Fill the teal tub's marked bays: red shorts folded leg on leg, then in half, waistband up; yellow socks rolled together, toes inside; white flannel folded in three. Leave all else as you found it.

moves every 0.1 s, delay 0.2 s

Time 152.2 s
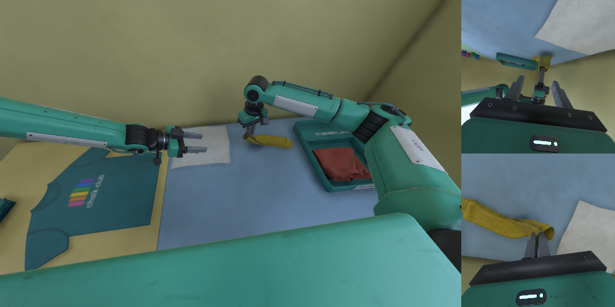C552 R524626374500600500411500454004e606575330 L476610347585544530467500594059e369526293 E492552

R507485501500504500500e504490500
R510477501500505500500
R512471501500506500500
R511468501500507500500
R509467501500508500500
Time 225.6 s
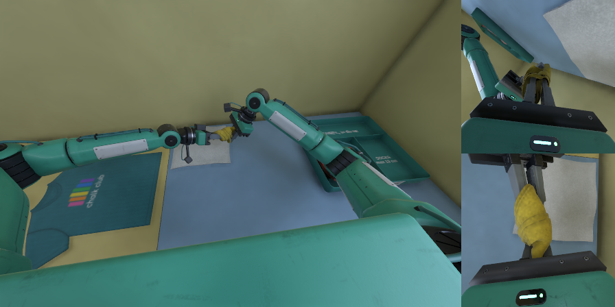C552 R499628368452588494466488593010e598609320 L494617364585537537449544574011e369576298 E492552

R501499499500501500500 L500498498501499500494
R501500499 L500498498501499500494
R501500499
hold
L502500498498499499500
L504500499496499499490
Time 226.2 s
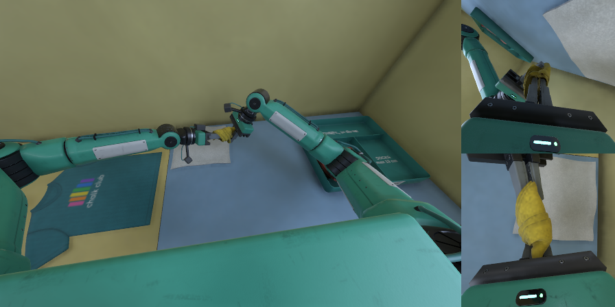C552 R500629368452588494466488593010e598609320 L494617364585537538448543574004e369575298 E492552

L505501500495498498500
R500499499500500501514 L506501500494497497500
L506501500493496496500
R500499499500500500515 L505501501492496496500
L505501501494497497500
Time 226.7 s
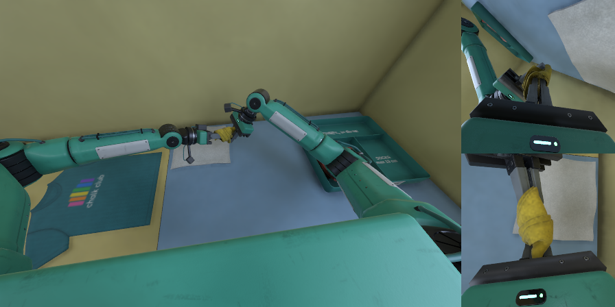C552 R500629368451587494466487593024e598609319 L496618365585537538447552567004e371575299 E492552

R500499499500500500522 L505500500496498498500
R501499499 L504500499
R503499500500500500519 L504500499
R505501501
R507501503
